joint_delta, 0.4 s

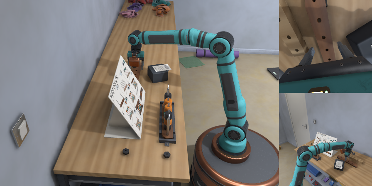R joints 4 15 87 0 78 -110, 802 -58 906, 0 0 -100, -96 -28 0, 77. Base. Camera 178 1403 1824, 31 -75 -58, -93 -38 0

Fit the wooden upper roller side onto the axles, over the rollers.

R498505524500472503500 B500500500
